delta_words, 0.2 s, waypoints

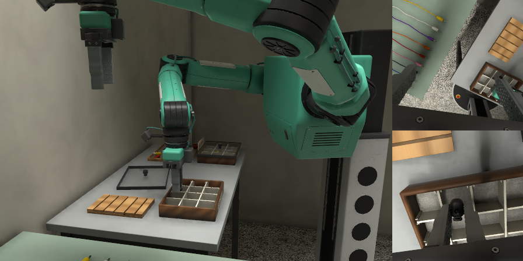R -56 361 865, 0 100 0, 19 0 98, 18. L -181 45 642, 0 100 0, -10 0 99, 110. Camera 419, 0 22 97, 100 1 0

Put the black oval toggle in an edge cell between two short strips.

R left 1 down 7 near 1 close 18 L right 0 ccw 1
